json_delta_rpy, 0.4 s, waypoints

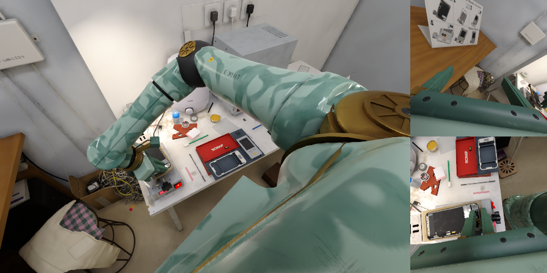R 410 -164 132, -9 -50 -86, -98 18 0, 13. L 239 457 247, 91 -6 -41, 10 -93 36, 110. Base. Head -46 51. Camera 105 -54 656, 43 -45 -78, -72 -69 0

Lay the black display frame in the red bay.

{"right": {"position": {"x": -0.3, "y": -1.0, "z": -14.4}, "rotation": {"roll": 0.0, "pitch": 0.0, "yaw": -0.5}}, "left": {"position": {"x": 0.0, "y": 0.1, "z": 0.0}}, "head": {"pan": 0.1, "tilt": 0.0}}
